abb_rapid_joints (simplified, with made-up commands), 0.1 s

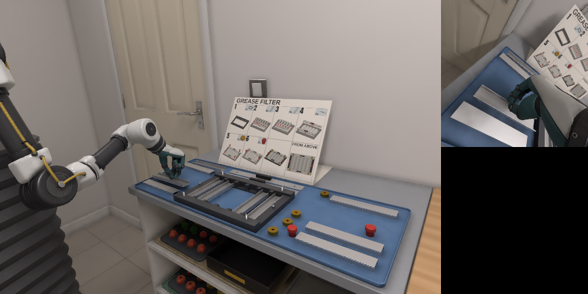R joints -2 19 107 7 -70 21, 438 -346 888, 0 0 -100, 97 -25 0, 0, tips 15 40 124, 24 53 125, 7 53 125, -10 40 61, -21 40 55. Torso joints 441. Base. Camera -330 -943 1284, 85 43 -30, 43 -90 -7
MoveAbsJ [-1.7,19.4,107.4,6.9,-69.8,21.0], v10, fine, tool0;
g_MoveTo 0.0;
Set_thumb [15.2,40.5,123.7];
Set_index [24.0,52.9,125.0];
Set_middle [6.6,53.1,124.7];
Set_ring [-10.2,40.4,61.1];
Set_little [-20.8,39.6,55.0];
Set_torso [441.2];
Set_base [0.0,0.0,0.0];

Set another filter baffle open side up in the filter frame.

MoveAbsJ [-1.1,21.2,110.5,6.9,-74.0,24.3], v200, fine, tool0;
g_MoveTo 0.1;
Set_thumb [16.9,52.0,119.4];
Set_index [22.3,47.8,123.2];
Set_middle [6.0,47.9,122.3];
Set_ring [-10.3,41.0,59.3];
Set_little [-20.9,39.5,53.7];
Set_base [-0.1,-0.2,0.0];
